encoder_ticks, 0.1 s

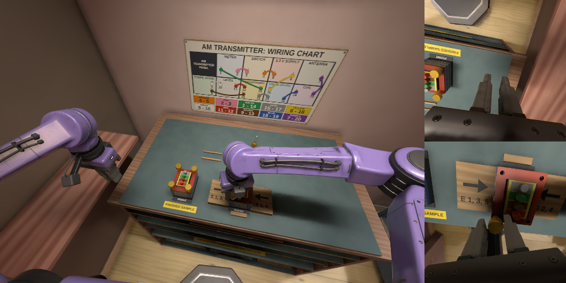R joints 93 31 79 117 -62 -97 -77, 386 -42 110, 0 0 -100, 21 -98 0, 30. L joints 135 90 53 131 -44 -119 76, 370 340 202, 0 0 -100, 10 100 0, 17. Torso joints 764. Base. Head 5 48. Camera 129 7 663, 67 6 -74, 9 -100 0
3109,2398,2951,3378,1342,947,1174,30,3589,3070,2654,3534,1548,696,2910,17,764,0,0,2048,2106,2593

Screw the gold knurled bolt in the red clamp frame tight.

3057,2402,2999,3376,1336,892,770,30,3590,3070,2655,3534,1550,694,2910,17,763,0,0,2048,2106,2593
